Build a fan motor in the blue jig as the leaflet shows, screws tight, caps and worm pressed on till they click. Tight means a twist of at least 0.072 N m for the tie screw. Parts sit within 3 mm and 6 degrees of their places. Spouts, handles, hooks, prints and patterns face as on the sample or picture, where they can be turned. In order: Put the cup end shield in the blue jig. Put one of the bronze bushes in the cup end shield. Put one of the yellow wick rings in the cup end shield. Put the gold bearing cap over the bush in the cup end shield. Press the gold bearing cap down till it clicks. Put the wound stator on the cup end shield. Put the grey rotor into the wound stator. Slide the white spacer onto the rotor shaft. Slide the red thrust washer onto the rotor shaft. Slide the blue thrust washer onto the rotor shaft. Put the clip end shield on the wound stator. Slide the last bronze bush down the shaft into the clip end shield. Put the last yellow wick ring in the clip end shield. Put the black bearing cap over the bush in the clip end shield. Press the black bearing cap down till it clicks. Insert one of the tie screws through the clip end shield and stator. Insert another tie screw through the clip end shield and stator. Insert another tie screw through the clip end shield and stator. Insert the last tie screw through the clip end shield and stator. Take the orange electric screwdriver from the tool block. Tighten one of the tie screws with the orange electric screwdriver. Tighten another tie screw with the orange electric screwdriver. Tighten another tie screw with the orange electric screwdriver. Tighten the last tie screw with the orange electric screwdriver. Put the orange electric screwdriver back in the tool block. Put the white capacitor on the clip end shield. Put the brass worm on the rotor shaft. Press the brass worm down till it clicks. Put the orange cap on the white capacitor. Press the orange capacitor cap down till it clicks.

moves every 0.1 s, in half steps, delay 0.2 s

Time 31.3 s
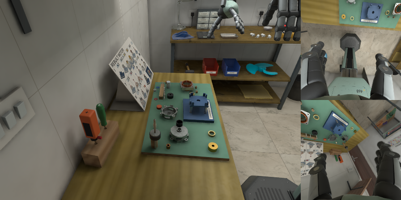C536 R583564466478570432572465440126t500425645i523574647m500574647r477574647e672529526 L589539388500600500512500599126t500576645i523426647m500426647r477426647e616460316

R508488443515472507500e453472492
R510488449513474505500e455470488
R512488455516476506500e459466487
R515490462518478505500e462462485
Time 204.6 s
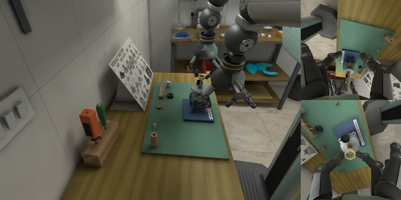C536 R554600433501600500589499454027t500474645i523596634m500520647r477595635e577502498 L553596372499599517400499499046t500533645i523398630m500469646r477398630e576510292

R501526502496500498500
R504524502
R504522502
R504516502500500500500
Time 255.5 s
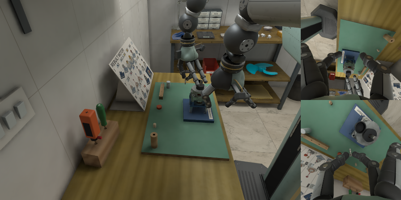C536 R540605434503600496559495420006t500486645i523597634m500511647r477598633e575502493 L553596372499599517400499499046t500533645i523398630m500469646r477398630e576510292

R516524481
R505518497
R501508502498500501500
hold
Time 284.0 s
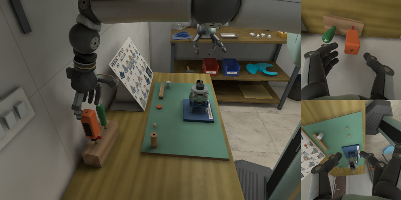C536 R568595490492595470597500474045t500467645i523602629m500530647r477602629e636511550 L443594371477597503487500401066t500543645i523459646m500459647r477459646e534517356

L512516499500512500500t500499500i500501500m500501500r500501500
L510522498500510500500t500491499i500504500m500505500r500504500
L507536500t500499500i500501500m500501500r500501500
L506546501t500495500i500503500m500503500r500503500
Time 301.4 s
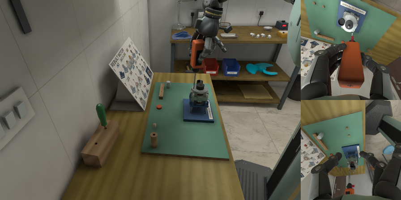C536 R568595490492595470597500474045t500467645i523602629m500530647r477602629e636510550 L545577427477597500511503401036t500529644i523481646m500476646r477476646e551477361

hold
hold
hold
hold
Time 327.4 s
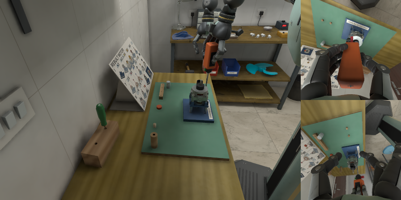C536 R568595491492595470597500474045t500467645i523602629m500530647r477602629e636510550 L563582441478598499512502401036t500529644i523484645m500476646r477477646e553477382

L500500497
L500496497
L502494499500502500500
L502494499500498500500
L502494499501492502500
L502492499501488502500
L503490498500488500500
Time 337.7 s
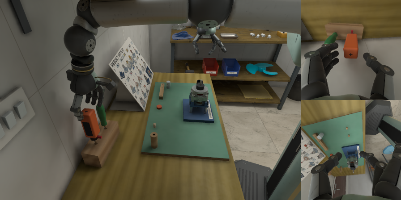C536 R568595490492595470597500474045t500467645i523602629m500530647r477602629e636510550 L445595371484598507474502404064t500542645i523460646m500460647r477460646e533518363

hold
hold
R490500500500506500500t500504500m500496500 L522500497500502500500
R474502501503516500500t500505500m500495500 L540502494500504500500
R460512499506530498500t500505500 L562500491500510500500
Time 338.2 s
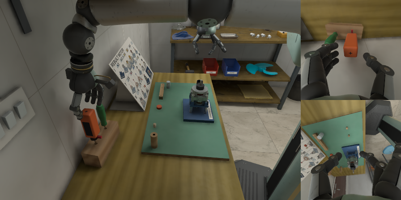C536 R567596491492595470596500472044t500468645i523602629m500530647r477602629e636511550 L446595371484599507473502404064t500542645i523460646m500460647r477460646e533517360

R451522496508542497500t500504499m500494498 L581498490500516500500
R446530496508550497500t500510497i500496504m500484495r500497503 L595496492500524500500
R446532499508556494500t500502499i500501500m500497499r500501500 L609498494499532498500
R451532503508560494500t500500501m500504502 L615498497500538497500
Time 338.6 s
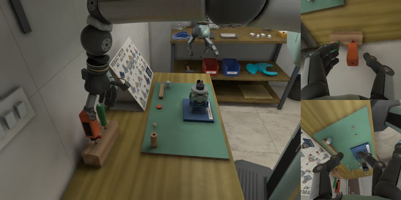C536 R556600490487597478584499445030t500474644i523602630m500521645r477602629e626513546 L462594368484598508461501408064t500542645i523460646m500460647r477460646e540512333

R453534503508564494500m500508503e441512461 L619496499500542497500
R456534500507564493500t500498501 L622496500499546498500e547506428
R456532500506566491500m500502500 L625496500499550498500e545510436
R457532501506566491500 L624498503499554498500e545516442
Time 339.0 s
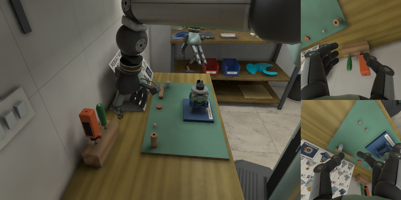C536 R545608490485598491550499413033t500474645i523602630m500524647r477603629e614515538 L486594368487598512435500424064t500542645i523460646m500460647r477460646e552514313

R457534501503564490500 L621498505500552497500e541516451
R455538502501564492500 L622498507500552497500e539520458
R455540502500566490500 L623496508499552498500
R455544502500564490500e447526432 L622498510499548498500
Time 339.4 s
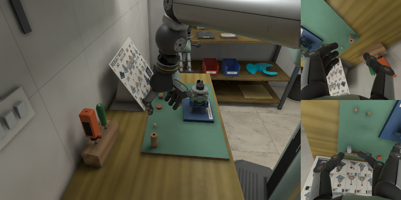C536 R534616490491600499502499400034t500474645i523602630m500525647r477603629e601521527 L512593369491598516411499454064t500542645i523460646m500460647r477460646e562518300

R453550503499560491500e449532428 L622498510499544498500e530512476
R460550502498552494500e459544436 L615500507498536497500e525502480
R472550502498540497500 L606502508499530496500e521502485
R483536504499522498500 L587504509499522496500e513500491
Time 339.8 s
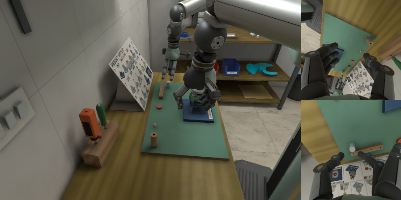C536 R525627490500600500457500410034t500474645i523602630m500525647r477603629e591529512 L537593371496599517401498485064t500542645i523460646m500460647r477460646e570522293

R494526502500510500500 L559504507500514497500
R500514500500504500500 L530502504
L510500500499502498500
hold
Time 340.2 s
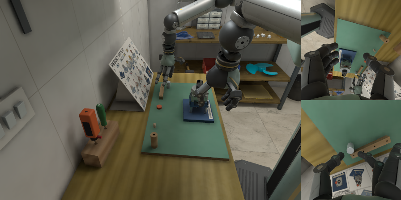C536 R522634490501600499447500415034t500474645i523602630m500525647r477603629e589535507 L550594372498598517400499496064t500542645i523460646m500460647r477460646e573524291

R504498502
R504498502
hold
hold
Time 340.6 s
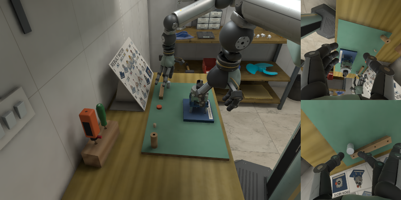C536 R522634490501600499447500415034t500474645i523602630m500525647r477603629e589535507 L550594372499599517400500497064t500542645i523460646m500460647r477460646e573523292

R504498502 L501498502
hold
L501498502
R504498502
hold
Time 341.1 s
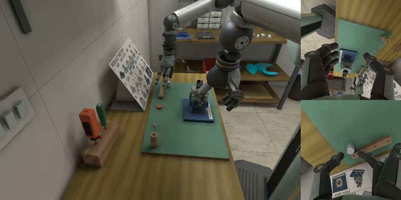C536 R522634491501600499447500415034t500474645i523602630m500525647r477603629e589535507 L550594372499599517400500497064t500542645i523460646m500460647r477460646e572523292

hold
R506506501500500503500
R506516501
R506522501
R503524500
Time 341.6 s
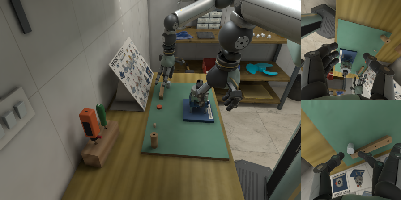C536 R522635491500600499447499415034t500474645i523602630m500525647r477603629e589536509 L550594372499599517400500497064t500542645i523460646m500460647r477460646e572523292

R502520499
R503512500
hold
hold
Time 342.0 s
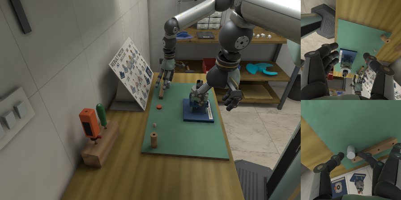C536 R522640491500600499447499415034t500474645i523602630m500525647r477603629e589539507 L550594372499599517400500497064t500542645i523460646m500460647r477460646e572523292

hold
R503498500
hold
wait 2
Rt500503500m500496500
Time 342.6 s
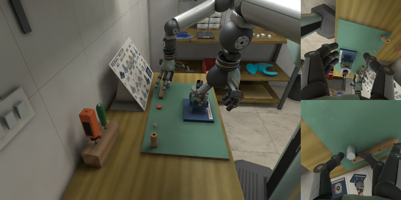C536 R522641491500600499447499415034t500474645i523602630m500525647r477603629e589539507 L550594372499599517400500497064t500542645i523460646m500460647r477460646e572523292

Rt500505500m500495500
Rm500495500
Rt500505500m500495500
Rt500505500m500495500
Rt500505500m500495500
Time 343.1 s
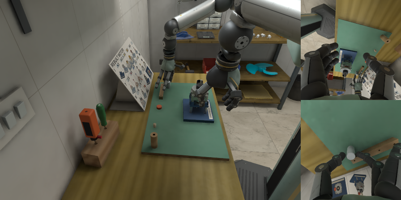C536 R522641491500600499447499415024t500478645i523602630m500520647r477603629e589539507 L550594372499599517400500497064t500542645i523460646m500460647r477460646e572523292

Rt500505500m500495500
Rt500502499i500500499m500495498r500498501
Rt500502499i500498502r500496504
Ri500497503r500494505
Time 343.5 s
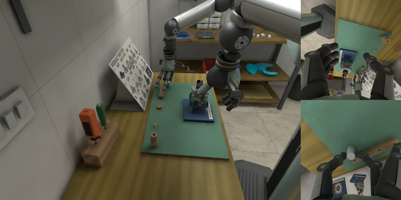C536 R522640491500600499447499415019t500481645i523601631m500518647r477602629e589539507 L550594372499599517400500497064t500542645i523460646m500460647r477460646e572523292

Ri500498502r500494505
Rr500494504
Ri500498501r500495503
R503492500r500496503
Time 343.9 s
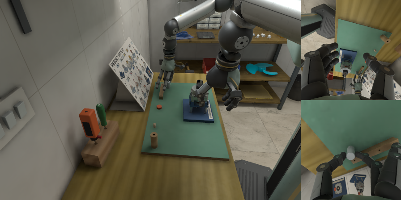C536 R522641491500600499447499415019t500480645i523598633m500517646r477596635e589539507 L550594372499599517400500497064t500542645i523460646m500460647r477460646e572523292

R504480499500496500500
R507462495500484500500
R514444488500466500500
R519438479500450500500
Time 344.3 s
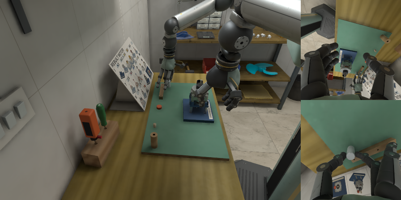C536 R522636490500600499452499412019t500480645i523592638m500517646r477592637e589536508 L550594372499599517400500497064t500542645i523460646m500460647r477460646e572523292

R524440471500438500500
R526450467499436498500
R525456466499436498500e501454494
R526462467500434500500e501452492
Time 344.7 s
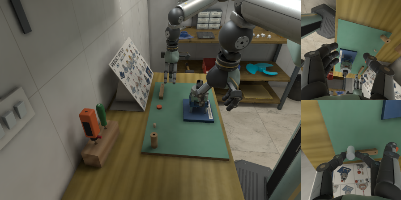C536 R527624484500600499494499400019t500480645i523592638m500517646r477592638e591525512 L550594372499599517400500497064t500542645i523460646m500460647r477460646e572523292

R526464467500434500500e503458493
R526468467500436500500
R524470468500434500500
R524474468499434498500
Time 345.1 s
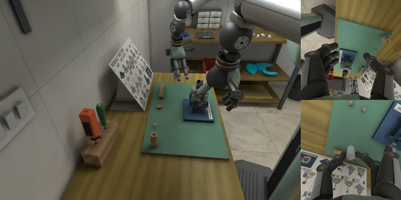C536 R532616477500600500543500410019t500480645i523592638m500517646r477592638e592515511 L550594372499599517400500497064t500542645i523460646m500460647r477460646e572523292

R524472468499434498500
R526474467500436500500
R526474467500436500500
R525474466500434500500
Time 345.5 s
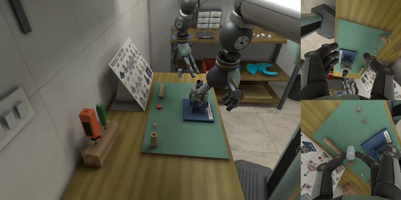C536 R536610469500600500582500442019t500480645i523592638m500517646r477592638e593508509 L550594372499599517400500497064t500542645i523460646m500460647r477460646e572523292

R526476464500434500500e503466480
R528476463499434498500e504464478
R528476463499434498500
R531476461497434500500
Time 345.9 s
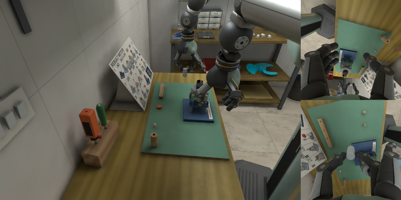C536 R542605461500600500599500489019t500480645i523592638m500517646r477592638e594501505 L550594372499599517400500497064t500542645i523460646m500460647r477460646e572523292

R533476457498434501500
R535476453500436500500
R536476447500438500500
R534482451499448498500
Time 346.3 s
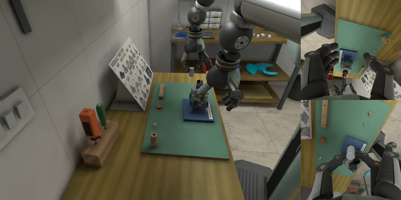C536 R548600451500600499592500539019t500480645i523592638m500517646r477592638e595494501 L550594372499599517400500497064t500542645i523460646m500460647r477460646e572523292

R532490458499462498500
R522498472498478501500
R512506486498490501500
R505508497
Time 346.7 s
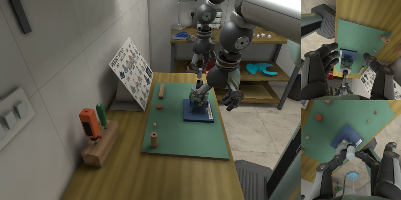C536 R554598442501600499576500565019t500480645i523592638m500517646r477592638e595490496 L550594372499599517400500497064t500542645i523460646m500460647r477460646e572523292

R503506500
R503500500500500500500
hold
hold
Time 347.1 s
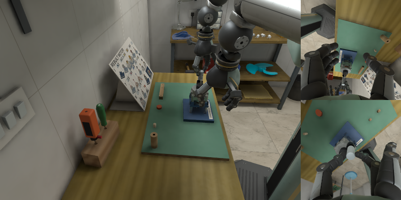C536 R555600442501600499575500566019t500480645i523592638m500517646r477592638e594491496 L550594372499599517400500497064t500542645i523460646m500460647r477460646e572523292

R504498502
hold
hold
hold
R503506500498500501500e498500497
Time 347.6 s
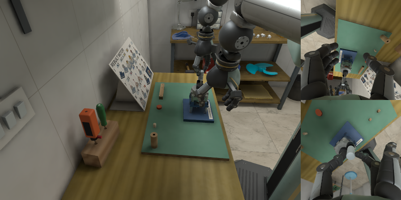C536 R555600442501600499575500566019t500480645i523592638m500517646r477592638e594491496 L550594372499599517400500497064t500542645i523460646m500460647r477460646e572523292

R503512500
R503512500498500501500
R504510502
hold
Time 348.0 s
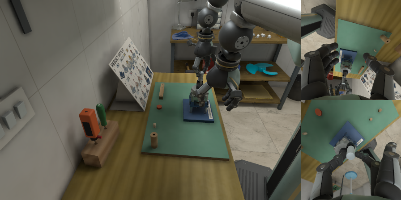C536 R555602441500600498575501566019t500480645i523592638m500517646r477592638e594492496 L550594372499599517400500497064t500542645i523460646m500460647r477460646e572523292

hold
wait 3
Rt500511496m500486495
Rt500521491i500504497m500472487r500498501
Rt500530484i500502499m500459475r500496502
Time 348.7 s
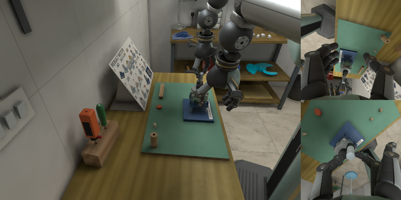C536 R555602442500600498575501566018t500480645i523592638m500517646r477592638e594492496 L550594372499599517400500497064t500542645i523460646m500460647r477460646e572523292

Rt500529484i500499500m500459474r500494504
Rt500529484i500498501m500458473r500493504
Ri500497502r500493504
Rt500528485i500493504
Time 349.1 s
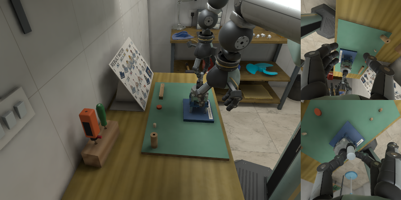C536 R555602442500600498575501566015t500483644i523591639m500516646r477586641e594492496 L550594372499599517400500497064t500542645i523460646m500460647r477460646e572523292

R503502500r500495502
R503508500
R503512500i500496502r500497501
R504514502i500496502r500498501
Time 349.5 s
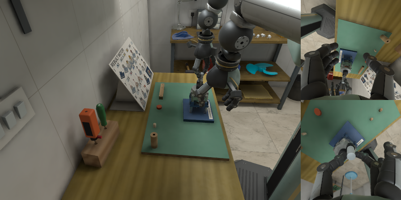C536 R555603441500600498575501566015t500483644i523584642m500516646r477579644e594493496 L550594372499599517400500497064t500542645i523460646m500460647r477460646e572523292

R504516502
R504520502i500497501
R504522502
R504524502t500527486i500497501m500458474
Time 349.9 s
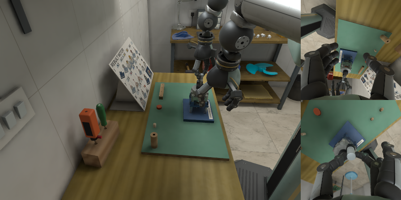C536 R555605441500600498575501566015t500484643i523580644m500517646r477578645e593494496 L550594372499599517400500497064t500542645i523460646m500460647r477460646e572523292

R504526502
R504524502
R506516501
R505508504500500500500
